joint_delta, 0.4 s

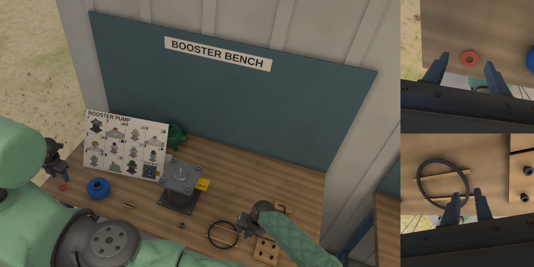R joints 84 85 -119 116 -93 51 -152, 515 -504 805, 0 26 -97, 0 -97 -26, 24. L joints 84 73 -124 128 61 -61 64, 486 378 798, 1 0 -100, -1 -100 0, 62. Torso joints 752. Base. Camera -151 -510 1997, 68 22 -70, 34 -94 4

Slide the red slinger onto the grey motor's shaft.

R500499500499501500500500 L491502500517483496520500 B500500500
